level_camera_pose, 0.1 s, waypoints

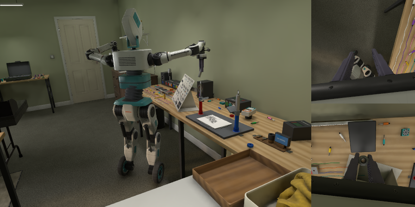R 441 298 1996, 0 100 0, 22 0 -98, 23. L -459 237 2275, 0 100 0, 78 0 62, 52. Base. Camera 576, -2 29 96, 100 7 0
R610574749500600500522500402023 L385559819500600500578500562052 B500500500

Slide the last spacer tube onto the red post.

R610574749500600499521499402000 L385559819499600500578500562052 B500500444
